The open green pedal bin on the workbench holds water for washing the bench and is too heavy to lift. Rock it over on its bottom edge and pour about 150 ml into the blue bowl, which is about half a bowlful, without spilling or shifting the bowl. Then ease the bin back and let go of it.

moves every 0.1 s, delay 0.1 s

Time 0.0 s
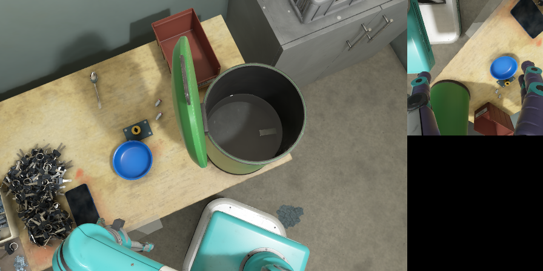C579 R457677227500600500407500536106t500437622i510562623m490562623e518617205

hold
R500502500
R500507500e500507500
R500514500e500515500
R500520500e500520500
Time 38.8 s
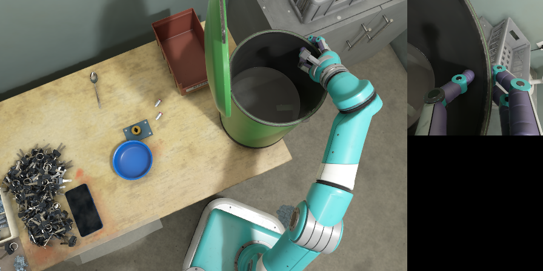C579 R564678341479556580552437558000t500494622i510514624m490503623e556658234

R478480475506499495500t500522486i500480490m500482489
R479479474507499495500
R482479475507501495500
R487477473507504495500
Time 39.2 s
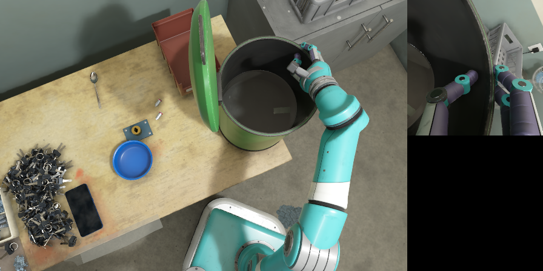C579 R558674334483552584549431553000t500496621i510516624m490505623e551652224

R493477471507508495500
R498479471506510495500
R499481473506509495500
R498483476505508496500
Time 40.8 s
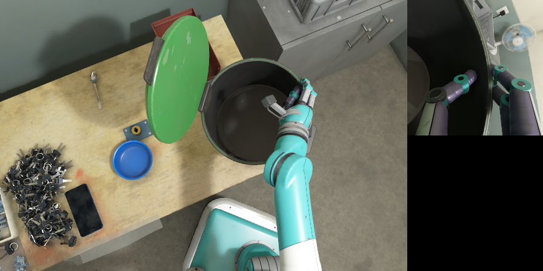C579 R554665309528542586553418523001t500495621i510515624m490505623e544646194

R485487481503510496500
R480487481503510497500
R473486482502507499500
R467486484501505501500
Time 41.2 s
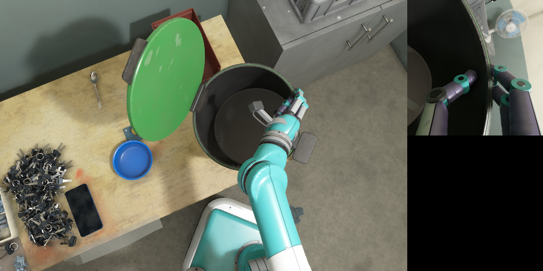C579 R549663302542540582553416514000t500495621i510514624m490505623e544646193

R463488487500503505500
R461490489500500508500
R462492491499499510500i500483491m500479487
R464494492498499511500
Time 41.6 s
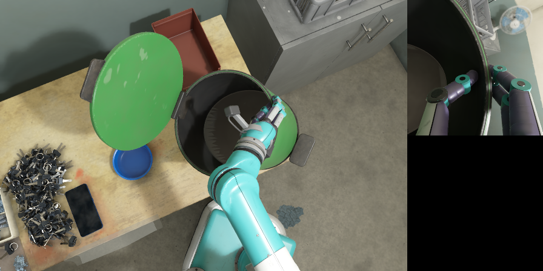C579 R535659297540545580561422513000t500497621i510512623m490507624e544646195

R465496493497500512500
R467498493497500512500i500485493m500475485
R468500494498499512500
R468501494498499512500
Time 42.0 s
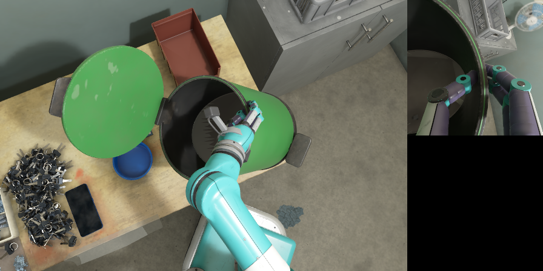C579 R522658294532554578573434515000t500498620i510511622m490509624e541646199

R467503494497499512500t500519487i500488495m500473484
R466505494497500511500
R467507494497500510500
R468508495498499508500t500520486i500491496m500472485
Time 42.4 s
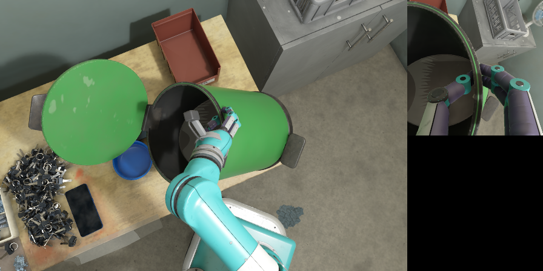C579 R509658291523560576583446517000t500497621i510509621m490511623e538647202

R471510497i500493497m500474487
R474511498499500502500
R479511499499501500500
R484511500499500499500i500495498
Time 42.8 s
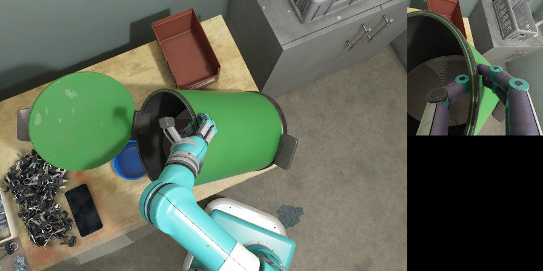C579 R497660288520561576585450518000t500497621i510507621m490513623e533647205

R488510501499500499500
R491509501500500499500i500489494m500473488
R494508502
R498507503499500500500
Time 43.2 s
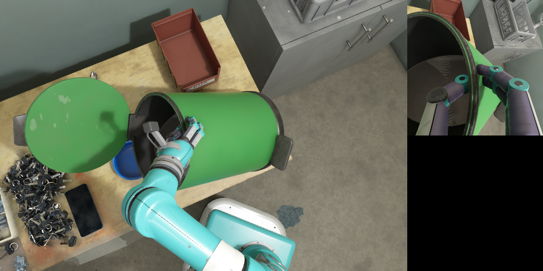C579 R491662287523560577582446518000t500496621i510507620m490513623e529648207

R500507504
hold
hold
R502506504
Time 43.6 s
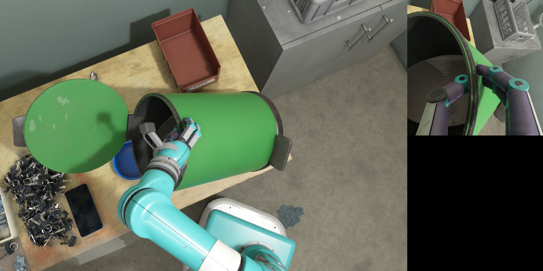C579 R490662287523560577582445518000t500496621i510507620m490513623e528649207

hold
hold
hold
R502506504499501501500
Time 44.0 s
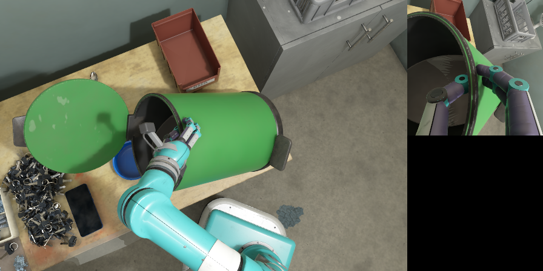C579 R490662287523560577582445518000t500496621i510507620m490513623e528649207

R500506504
R498507504499501500500
R497507504500502500500
R496507504500502500500
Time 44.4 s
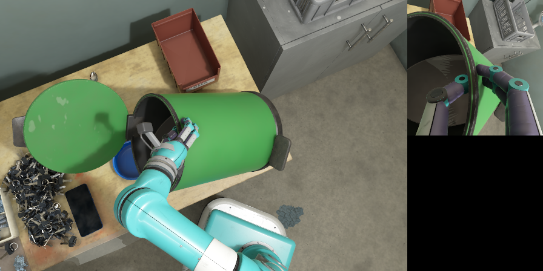C579 R489662287525559577581444517000t500496621i510507620m490513623e526649208

R496507504500502500500
R496507504500502499500
R496507504500502499500
R496507504499502500500
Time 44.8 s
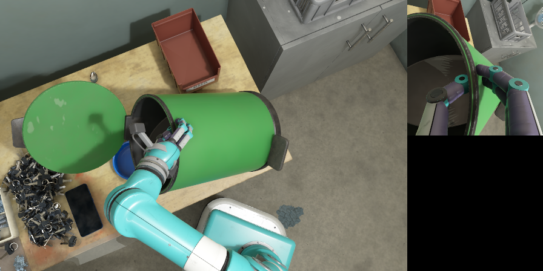C579 R486663287528558577580442514000t500496621i510506620m490513623e523650209

R497506504499502500500
R498506505500503499500
R498506505
R499506504500502500500
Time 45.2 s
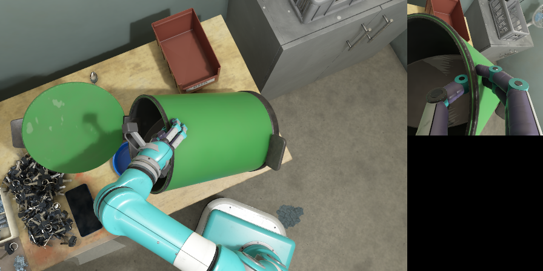C579 R483664287532557576579440512000t500496621i510506619m490513623e519652211

R500505504
hold
R503504504
Ri500492496
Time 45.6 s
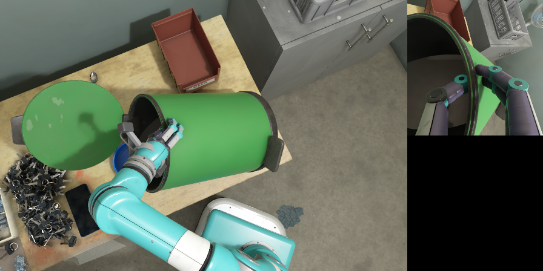C579 R481665287533556576578439511000t500496621i510506619m490512623e517653212

hold
hold
R503504504
R503504504500501501500
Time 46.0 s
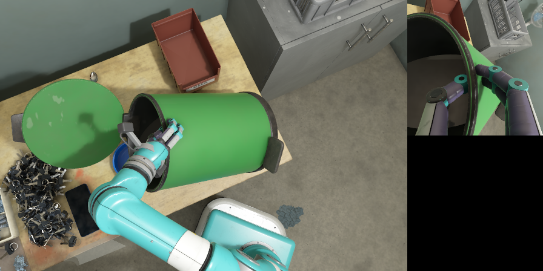C579 R481665287533556576578439511000t500496621i510506619m490512623e517653212

R502504503500501500500
R501505503
R500505504500501500500
R500506504500501500500
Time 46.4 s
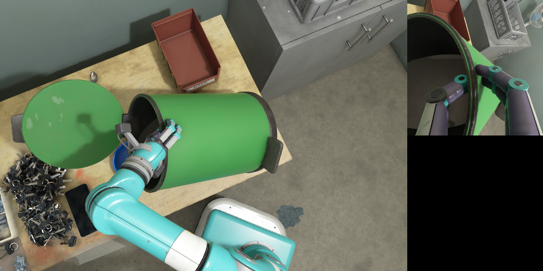C579 R480665287534555576578438510000t500495621i510506619m490512623e516654212

R499506503500501500500
R499506503500501500500
R500506504500501499500
R501505504
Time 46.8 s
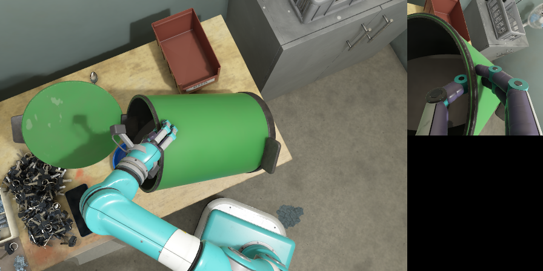C579 R478666287536554576576436510000t500495621i510506619m490512623e513655213

R501505504
R502505504500501501500
R503504504500502500500
R504504504
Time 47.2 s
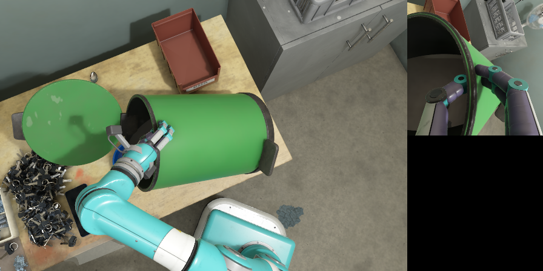C579 R476667287537553576575435509000t500495621i510505619m490512623e511656214

hold
hold
hold
hold
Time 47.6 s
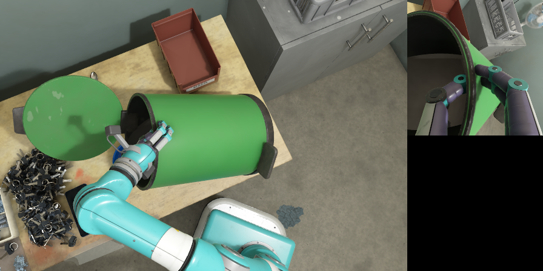C579 R476667287538553576575434508000t500495621i510505619m490511623e510656214

R504504504
hold
hold
R506503505
